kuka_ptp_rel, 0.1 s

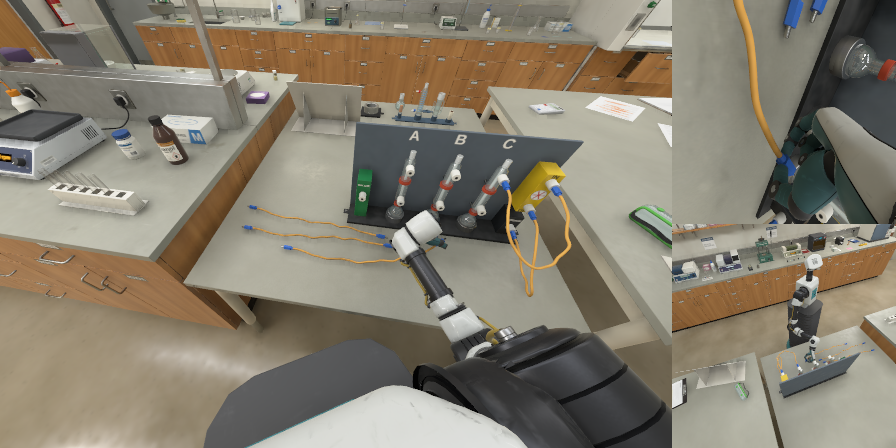R joints 2 26 96 -12 -81 -27, 374 -518 76, -32 -77 -55, 86 2 -52, 3, tips 18 33 107, 20 57 108, 7 45 62, -10 42 56, -22 42 51. Torso joints 371. Base. Head -19 49. Camera 75 -31 708, 61 -22 -77, -33 -94 0

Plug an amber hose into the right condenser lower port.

PTP_REL {A1 0.21, A2 1.46, A3 -0.64, A4 1.72, A5 -0.35, A6 -3.65}
GRIP(0.0)
